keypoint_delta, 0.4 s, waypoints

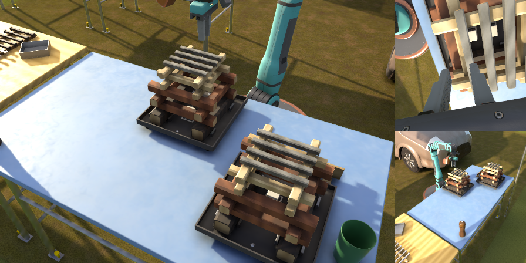R 20 535 1063, 0 100 0, -47 0 -88, 27. Base. Camera 849, 0 68 74, 100 1 0

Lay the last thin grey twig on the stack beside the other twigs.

R526458524532500561466501439 B500500500
